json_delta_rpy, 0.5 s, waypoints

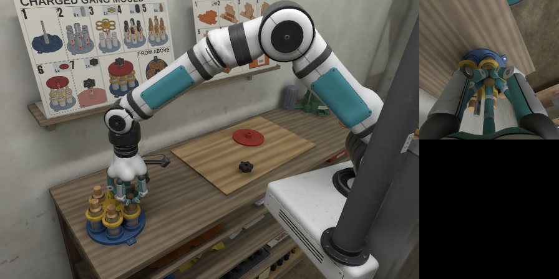R 368 510 123, -1 -1 -100, -28 96 0, 16, tips 0 -16 146, 15 -5 146, 9 13 145, -10 13 146, -15 -5 146. Base. Camera -305 629 723, 76 -40 -52, -42 -90 7

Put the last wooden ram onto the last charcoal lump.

{"arm": {"position": {"x": 0.2, "y": -0.4, "z": -8.8}, "rotation": {"roll": 0.1, "pitch": -0.1, "yaw": 0.0}, "grip": 0.01, "thumb": {"thumb_x": 0.0, "thumb_y": 5.8, "thumb_z": -3.0}, "index": {"index_x": -8.0, "index_y": 2.6, "index_z": -4.5}, "middle": {"middle_x": -5.3, "middle_y": -7.0, "middle_z": -4.8}, "ring": {"ring_x": 5.2, "ring_y": -6.4, "ring_z": -4.5}, "little": {"little_x": 8.5, "little_y": 2.7, "little_z": -4.5}}, "base": {"forward": -0.1, "left": -0.1, "turn_left": 0.0}}
